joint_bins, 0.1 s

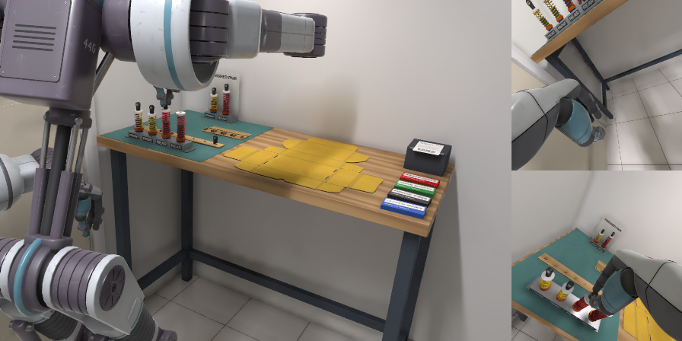R joints 110 24 -93 124 50 -103 111, 590 55 1005, 0 0 -100, 97 -26 0, 0, tips 21 42 153, 24 71 155, 9 56 79. L joints -22 25 -17 141 -16 -58 36, 274 169 688, 0 0 -100, -100 0 0, 20, tips 22 -38 153, 30 -78 154, 6 -78 154. Torso joints 472. Base. Camera -753 -479 1333, 92 16 -36, 19 -98 6

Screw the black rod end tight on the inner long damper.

128 128 128 128 128 128 128 18 128 125 128 127 133 128 128 127 130 128 128 128 128 128 128 128 43 128 128 128 128 128 128 128 128 128 128 128 128 128
